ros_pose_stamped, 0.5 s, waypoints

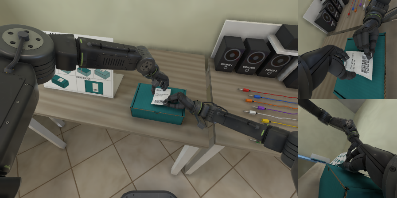R 490 -74 905, 8 92 -39, 39 33 86, 0, tips 13 39 103, 14 46 104, 5 38 53, -8 36 47, -18 35 43. L 548 -46 925, -8 12 -99, -55 82 15, 44, tips 13 -11 104, 18 -68 105, 4 -68 105, -11 -69 102, -23 -69 92. Base. Head 0 52. Camera 129 -1 1400, 61 0 -79, 0 -100 0
right_pose: {position: {x: 0.4895, y: -0.0737, z: 0.9050}, orientation: {x: -0.190, y: -0.812, z: -0.547, w: 0.076}}
right_gripper: {position: 0.0000}
right_thumb: {thumb_x: 0.0134, thumb_y: 0.0385, thumb_z: 0.1030}
right_index: {index_x: 0.0137, index_y: 0.0460, index_z: 0.1043}
right_middle: {middle_x: 0.0053, middle_y: 0.0381, middle_z: 0.0527}
right_ring: {ring_x: -0.0084, ring_y: 0.0361, ring_z: 0.0466}
right_little: {little_x: -0.0182, little_y: 0.0350, little_z: 0.0426}
left_pose: {position: {x: 0.5481, y: -0.0458, z: 0.9246}, orientation: {x: 0.288, y: -0.955, z: -0.070, w: 0.022}}
left_gripper: {position: 0.0437}
left_thumb: {thumb_x: 0.0126, thumb_y: -0.0114, thumb_z: 0.1045}
left_index: {index_x: 0.0177, index_y: -0.0676, index_z: 0.1051}
left_middle: {middle_x: 0.0035, middle_y: -0.0676, middle_z: 0.1050}
left_ring: {ring_x: -0.0106, ring_y: -0.0686, ring_z: 0.1024}
left_little: {little_x: -0.0234, little_y: -0.0693, little_z: 0.0917}
base: {forward: 0.0000, left: 0.0000, turn_left: 0.000}
head: {pan: -0.001, tilt: 0.906}

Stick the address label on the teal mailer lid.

right_pose: {position: {x: 0.4896, y: -0.0737, z: 0.9049}, orientation: {x: -0.190, y: -0.812, z: -0.547, w: 0.076}}
right_thumb: {thumb_x: 0.0145, thumb_y: 0.0500, thumb_z: 0.0983}
right_index: {index_x: 0.0176, index_y: 0.0286, index_z: 0.0955}
right_middle: {middle_x: 0.0053, middle_y: 0.0381, middle_z: 0.0526}
right_ring: {ring_x: -0.0085, ring_y: 0.0363, ring_z: 0.0463}
right_little: {little_x: -0.0179, little_y: 0.0350, little_z: 0.0427}
left_pose: {position: {x: 0.5426, y: -0.0485, z: 0.8884}, orientation: {x: 0.288, y: -0.955, z: -0.069, w: 0.022}}
left_gripper: {position: 0.0440}
left_thumb: {thumb_x: 0.0127, thumb_y: -0.0110, thumb_z: 0.1045}
left_index: {index_x: 0.0177, index_y: -0.0682, index_z: 0.1051}
left_middle: {middle_x: 0.0038, middle_y: -0.0670, middle_z: 0.1050}
base: {forward: 0.0000, left: 0.0001, turn_left: 0.000}
